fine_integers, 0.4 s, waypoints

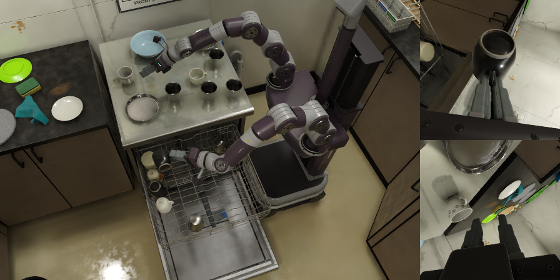R 681 -286 1009, 80 -17 -58, 48 77 42, 27. L 664 104 928, 74 -60 -29, 30 -9 95, 8. Base. Camera 753 857 2241, -16 -50 -85, -95 31 0
68116,-28566,100948,8168,20383,1877,2730,66380,10379,92836,16623,9220,5268,755,0,0,0

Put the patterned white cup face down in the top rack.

71456,-40845,95372,5712,21566,-1999,2730,66370,15922,83417,19930,10606,8073,43,0,15,-1
